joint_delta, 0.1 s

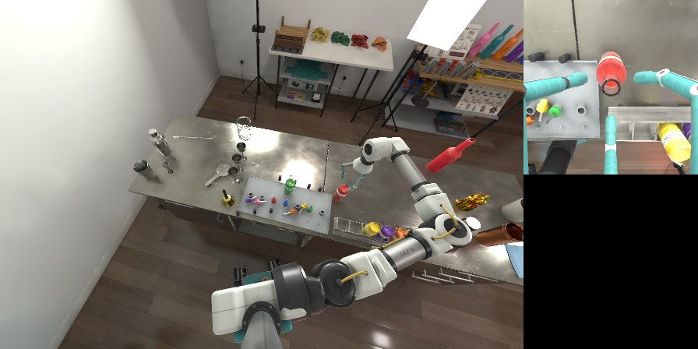R joints 91 85 -95 84 -90 86 -36, 444 -561 207, 0 0 -100, -82 -57 0, 67, tips 0 -40 199, 35 20 199, -34 20 200. Torso joints 541. Base. Camera 39 -25 1149, 49 -8 -87, -17 -98 -1

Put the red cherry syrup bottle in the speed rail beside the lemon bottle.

R489498494498501483499501t500500500i501501500m500500500 B500500500
